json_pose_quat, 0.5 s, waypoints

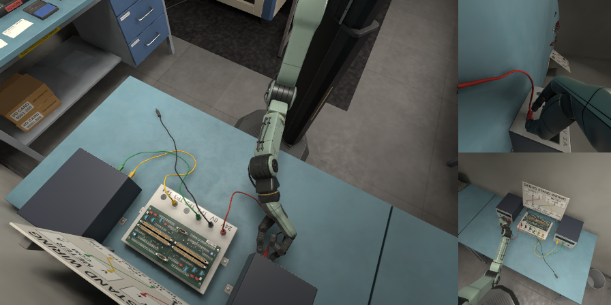R 570 555 51, 73 44 -52, -52 85 0, 11, tips 20 35 148, 20 78 150, 9 53 84, -14 48 78. Base. Camera 716 510 816, -26 -36 -90, -86 51 4
{"arm": {"position": [0.570, 0.555, 0.051], "rotation": [0.470, -0.236, 0.841, 0.131], "gripper": 0.011, "thumb": [0.020, 0.035, 0.148], "index": [0.020, 0.078, 0.150], "middle": [0.009, 0.053, 0.084], "ring": [-0.014, 0.048, 0.078]}, "base": [0.000, 0.000, 0.000]}

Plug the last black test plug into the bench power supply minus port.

{"arm": {"position": [0.552, 0.492, 0.090], "rotation": [0.478, -0.186, 0.852, 0.105], "thumb": [0.020, 0.035, 0.149], "index": [0.020, 0.077, 0.150], "middle": [0.008, 0.053, 0.089], "ring": [-0.014, 0.048, 0.080]}}
